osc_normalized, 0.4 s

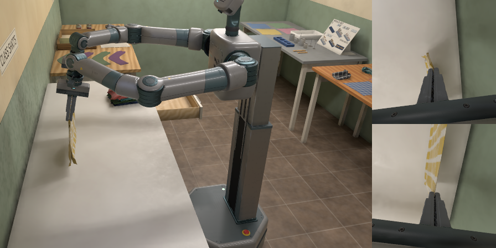R 824 -181 1073, 23 0 -97, 97 0 23, 2. L 826 121 1073, 23 0 -97, 97 0 23, 2. Base. Camera 679 1534 1805, -23 -84 -49, -97 24 4

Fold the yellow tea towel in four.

[-0.002, 0.001, 0.002, 0.000, 0.000, 0.000, 1.00, 0.000, 0.006, 0.002, 0.000, 0.000, 0.000, 1.00, 0.000, 0.000, 0.000]
